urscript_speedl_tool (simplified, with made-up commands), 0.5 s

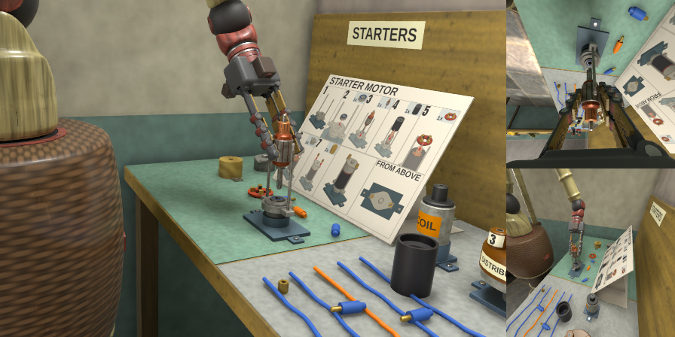R 61 191 833, 39 79 -47, 76 1 65, 37. Camera 347, 2 27 96, 100 -6 0

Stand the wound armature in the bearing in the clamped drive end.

speedl(in_tool([0.019, -0.001, 0.022, 0.00, 0.00, 0.00]), a=5)
rq_move(203)
